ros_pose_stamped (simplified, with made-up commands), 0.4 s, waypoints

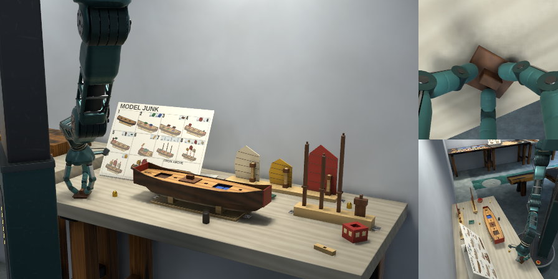R 108 524 768, 0 0 -100, -45 -89 0, 27, tips 0 -22 153, 19 11 153, -19 11 153. Base. Camera -227 -1280 1377, 40 89 -24, 91 -41 0
pose: {position: {x: 0.1077, y: 0.5243, z: 0.7677}, orientation: {x: 0.972, y: -0.234, z: 0.002, w: 0.001}}
gripper: {position: 0.0273}
thumb: {thumb_x: 0.0000, thumb_y: -0.0221, thumb_z: 0.1527}
index: {index_x: 0.0189, index_y: 0.0109, index_z: 0.1527}
middle: {middle_x: -0.0191, middle_y: 0.0110, middle_z: 0.1526}
base: {forward: 0.0000, left: 0.0000, turn_left: 0.000}

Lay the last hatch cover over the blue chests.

pose: {position: {x: 0.1078, y: 0.5241, z: 0.7673}, orientation: {x: 0.972, y: -0.234, z: 0.001, w: 0.000}}
gripper: {position: 0.0158}
thumb: {thumb_x: 0.0000, thumb_y: -0.0161, thumb_z: 0.1527}
index: {index_x: 0.0139, index_y: 0.0079, index_z: 0.1527}
middle: {middle_x: -0.0141, middle_y: 0.0080, middle_z: 0.1526}
